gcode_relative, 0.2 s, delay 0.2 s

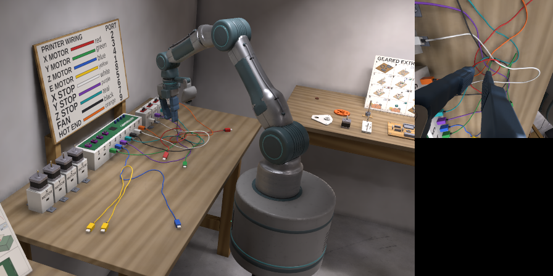R 538 -280 942, -15 4 -99, -94 30 16, 20. Base. Camera -115 1342 1701, 26 -86 -43, -94 -33 7

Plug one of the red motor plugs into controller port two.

G91 G1 X-17.5 Y6.1 Z-24.7 A0.2 B0.0 C-1.1 S20.2
